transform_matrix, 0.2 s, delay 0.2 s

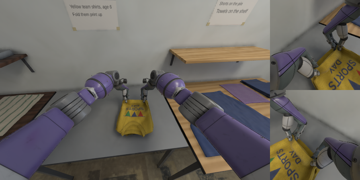R 629 -61 93, -44 13 -89, 86 34 -38, 1, tips 15 34 125, 21 49 125, 3 49 127, -13 47 121. L 628 60 91, -44 -14 -89, -86 33 38, 3, tips 15 -34 125, 22 -52 126, 3 -52 127, -13 -47 122. Base. Head 0 40. Camera 164 0 582, 77 0 -64, 0 -100 0
right matrix: -0.250 0.863 -0.439 0.629 0.932 0.337 0.131 -0.061 0.261 -0.377 -0.889 0.093; gripper: 0.001; thumb: 0.015 0.034 0.125; index: 0.021 0.049 0.125; middle: 0.003 0.049 0.127; ring: -0.013 0.047 0.121
left matrix: -0.242 -0.864 -0.442 0.628 -0.933 0.332 -0.138 0.060 0.266 0.379 -0.886 0.091; gripper: 0.003; thumb: 0.015 -0.034 0.125; index: 0.022 -0.052 0.126; middle: 0.003 -0.052 0.127; ring: -0.013 -0.047 0.122
base: 0.000 0.000 0.000
head: -0.002 0.700

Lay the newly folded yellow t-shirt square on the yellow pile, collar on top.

right matrix: -0.262 0.881 -0.395 0.636 0.933 0.336 0.131 -0.062 0.248 -0.334 -0.909 0.088; gripper: 0.000; thumb: 0.021 0.076 0.104; index: 0.018 0.025 0.113; middle: 0.006 0.035 0.118; ring: -0.012 0.047 0.121
left matrix: -0.254 -0.882 -0.398 0.635 -0.933 0.331 -0.139 0.060 0.254 0.336 -0.907 0.088; gripper: 0.000; thumb: 0.020 -0.077 0.102; index: 0.018 -0.026 0.113; middle: 0.005 -0.038 0.119; ring: -0.012 -0.047 0.121
